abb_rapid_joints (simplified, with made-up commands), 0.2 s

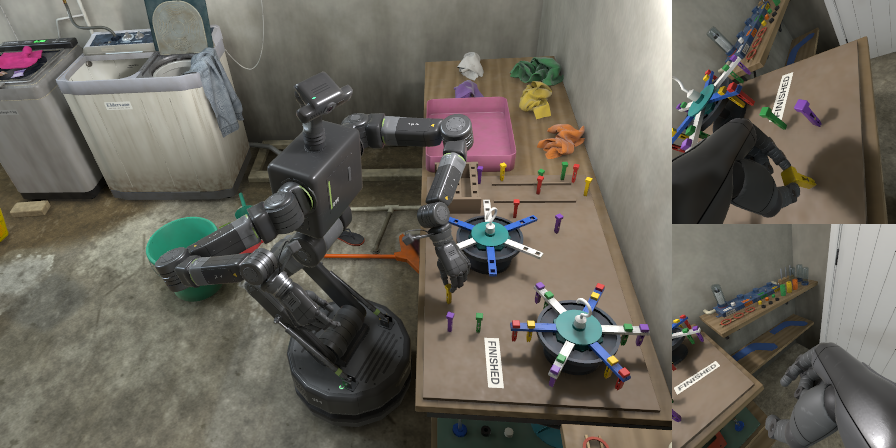R joints 107 127 -82 136 88 -57 67, 301 -438 270, 44 48 -76, 75 -66 1, 23, tips 14 20 124, 15 74 125, 7 43 74, -10 41 66, -21 40 60. L joints 98 13 -108 100 57 -55 70, 467 -78 90, 0 0 -100, -85 53 0, 7, tips 15 -30 125, 15 -61 126, 7 -44 74, -9 -41 66, -22 -39 59. Torso joints 288. Base. Camera 862 -1132 1352, -44 61 -66, 86 50 -12
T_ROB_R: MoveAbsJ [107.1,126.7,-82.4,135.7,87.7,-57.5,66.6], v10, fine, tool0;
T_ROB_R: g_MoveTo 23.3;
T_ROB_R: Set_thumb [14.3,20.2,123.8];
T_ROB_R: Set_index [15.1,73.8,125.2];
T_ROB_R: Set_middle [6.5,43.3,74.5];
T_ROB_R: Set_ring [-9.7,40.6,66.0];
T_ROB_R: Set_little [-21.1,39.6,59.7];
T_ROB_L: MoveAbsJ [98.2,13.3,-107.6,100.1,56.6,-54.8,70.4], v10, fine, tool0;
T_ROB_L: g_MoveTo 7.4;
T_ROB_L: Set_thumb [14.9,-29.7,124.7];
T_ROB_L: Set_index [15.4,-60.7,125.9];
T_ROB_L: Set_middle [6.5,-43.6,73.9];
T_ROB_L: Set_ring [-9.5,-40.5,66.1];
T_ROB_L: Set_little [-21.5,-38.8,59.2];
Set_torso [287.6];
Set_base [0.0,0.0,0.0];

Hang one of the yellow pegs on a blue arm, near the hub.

T_ROB_R: g_MoveTo 23.7;
T_ROB_R: Set_thumb [14.4,20.1,123.8];
T_ROB_R: Set_index [15.0,73.5,125.2];
T_ROB_R: Set_middle [6.5,43.4,74.6];
T_ROB_R: Set_ring [-9.7,40.6,66.1];
T_ROB_R: Set_little [-20.9,39.6,59.8];
T_ROB_L: g_MoveTo 0.0;
T_ROB_L: Set_thumb [15.9,-41.3,121.1];
T_ROB_L: Set_index [17.4,-50.9,122.2];
T_ROB_L: Set_middle [6.5,-43.5,71.5];
T_ROB_L: Set_ring [-10.1,-40.5,63.0];
T_ROB_L: Set_little [-20.5,-38.7,56.2];
